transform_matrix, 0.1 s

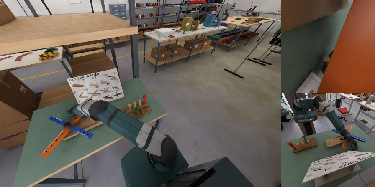R 710 477 20, 81 -10 -58, 2 99 -14, 3, tips 15 34 124, 16 60 125, 7 44 66. Base. Head -25 47. Camera 13 139 753, 62 -30 -73, -43 -90 0
matrix: -0.584 0.017 0.812 0.710 -0.103 0.990 -0.095 0.477 -0.805 -0.140 -0.576 0.020; gripper: 0.003; thumb: 0.015 0.034 0.124; index: 0.016 0.060 0.125; middle: 0.007 0.044 0.066
base: 0.000 0.000 0.000
head: -0.444 0.815

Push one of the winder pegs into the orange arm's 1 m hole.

matrix: -0.583 0.009 0.813 0.694 -0.109 0.990 -0.088 0.479 -0.805 -0.140 -0.576 0.042; gripper: 0.000; thumb: 0.016 0.048 0.120; index: 0.017 0.047 0.120; middle: 0.007 0.044 0.064
head: -0.442 0.815
